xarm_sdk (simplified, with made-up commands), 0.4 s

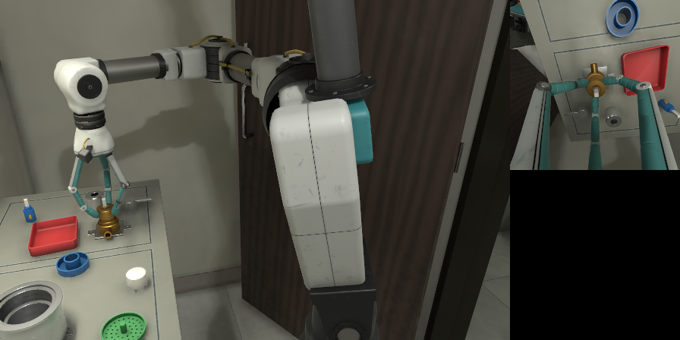R 518 -245 59, 0 -1 -100, 97 -26 1, 32, tips 0 -20 198, 22 11 199, -19 12 199. Base. Camera 88 512 548, 10 -89 -44, -99 -12 0
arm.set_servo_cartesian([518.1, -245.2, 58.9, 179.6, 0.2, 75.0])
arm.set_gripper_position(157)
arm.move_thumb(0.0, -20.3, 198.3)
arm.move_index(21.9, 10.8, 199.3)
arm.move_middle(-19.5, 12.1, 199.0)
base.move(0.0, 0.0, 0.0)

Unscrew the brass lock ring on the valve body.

arm.set_servo_cartesian([519.2, -246.9, 59.6, 179.7, 0.1, 123.6])
arm.set_gripper_position(95)
arm.move_thumb(0.0, -21.3, 198.3)
arm.move_index(22.9, 10.9, 199.4)
arm.move_middle(-20.6, 12.1, 199.1)
base.move(-0.1, 0.0, 0.0)
